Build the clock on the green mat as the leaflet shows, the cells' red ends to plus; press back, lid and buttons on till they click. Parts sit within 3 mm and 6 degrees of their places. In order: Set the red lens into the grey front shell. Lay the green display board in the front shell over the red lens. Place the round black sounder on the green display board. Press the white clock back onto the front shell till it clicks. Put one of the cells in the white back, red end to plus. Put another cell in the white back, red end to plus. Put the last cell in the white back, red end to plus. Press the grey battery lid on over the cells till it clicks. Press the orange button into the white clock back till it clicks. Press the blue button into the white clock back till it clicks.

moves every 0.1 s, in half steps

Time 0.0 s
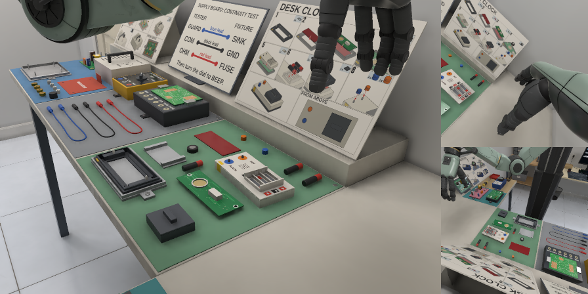C526 R546535381500600500574500567115t519487648i527625649m505626650r484626645e453512385

hold
R499500502
R501500504 B500500499
R502500505 B499500497
R502500505 B498500496
R504498508500498500500 B498500495
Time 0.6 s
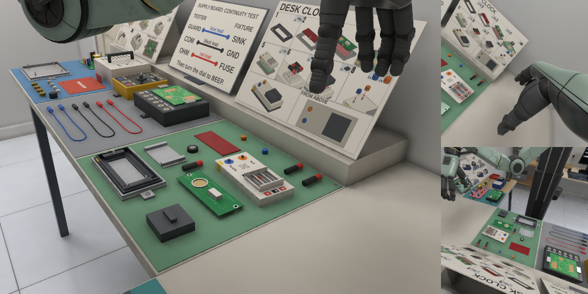C526 R546535380500600500575500567115t519487648i527625649m505626650r484626645e453512385

R504498512 B498500493
R505500516500498500500 B497500492
R506502521500498500500 B496500491
R506500525500496500500 B496500490
R508498528 B496500489
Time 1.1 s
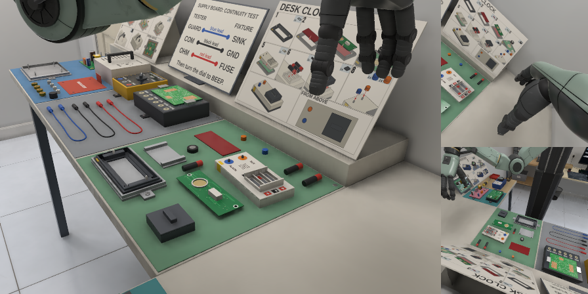C526 R545535378500600500575500566115t519487648i527625649m505626650r484626645e453512383

R509498530500496500500 B495500488
R510500535500496500500 B495500486
R512500537501496498500 B495500485
R514500539501494498500 B494500485
R513500543500494500500 B493500484
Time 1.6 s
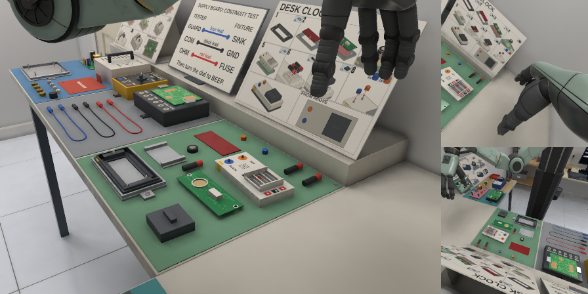C526 R545535376500600500576500565115t519487648i527625649m505626650r484626645e452511381

R515498547500494500500 B493500482
R515498549500494500500 B493500482
R515500553500494500500 B493500481
R517500555500492500500 B492500480
R517500556500492500500 B492500479
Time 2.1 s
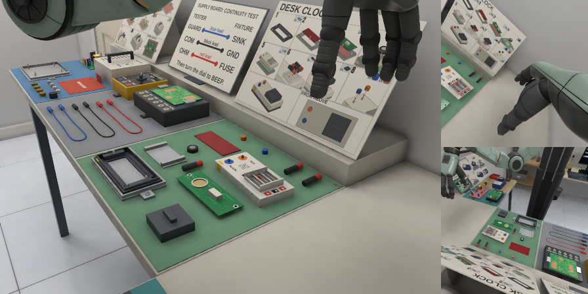C526 R545535375499600499576501565115t519487648i527625649m505626650r484626645e451510379

R518498558502492498500 B492500479
R518500562502492498500 B492500479
R519500563500492500500 B491500478
R520500565500492500500 B491500477
R519498564500492500500 B491500477
